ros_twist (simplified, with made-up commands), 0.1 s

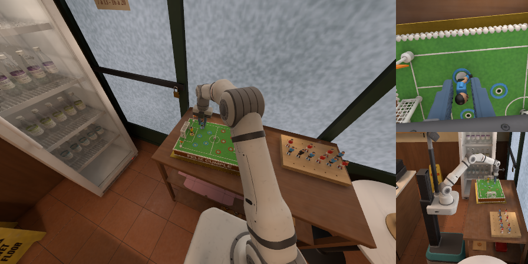R 586 394 102, 0 0 -100, 10 -100 0, 23. Base. Camera -2 181 679, 64 26 -72, 38 -92 0

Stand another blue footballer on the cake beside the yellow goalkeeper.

twist: {linear: {x: -0.003, y: 0.000, z: 0.013}, angular: {x: 0.00, y: 0.00, z: 0.00}}
gripper: {position: 0.023}
cmd_vel: {linear: {x: 0.000, y: 0.000}, angular: {z: 0.00}}
